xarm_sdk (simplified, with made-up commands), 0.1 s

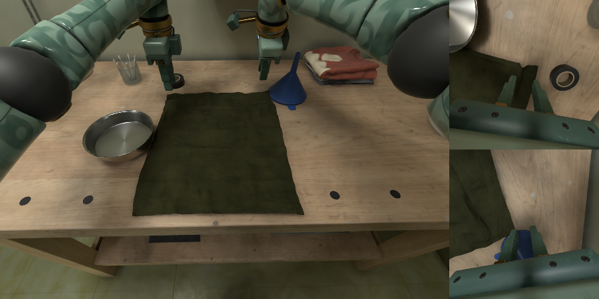R 729 -108 950, 27 -4 -96, 96 1 27, 24. L 687 149 944, 0 0 -100, 100 2 0, 31. Base. Head 0 50. Camera 204 0 1234, 64 0 -77, 0 -100 0
right.set_servo_cartesian([729.4, -107.8, 950.0, 164.5, 2.7, 90.1])
right.set_gripper_position(183)
left.set_servo_cartesian([686.5, 149.1, 943.9, -179.7, -0.1, 91.1])
left.set_gripper_position(240)
base.move(0.0, 0.0, 0.0)
head.move(0.0, 50.0)

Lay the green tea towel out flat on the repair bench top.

right.set_servo_cartesian([728.8, -107.3, 951.4, 164.6, 2.7, 90.0])
left.set_servo_cartesian([686.0, 149.8, 945.2, -179.8, -0.2, 91.2])
base.move(0.1, 0.0, 0.0)
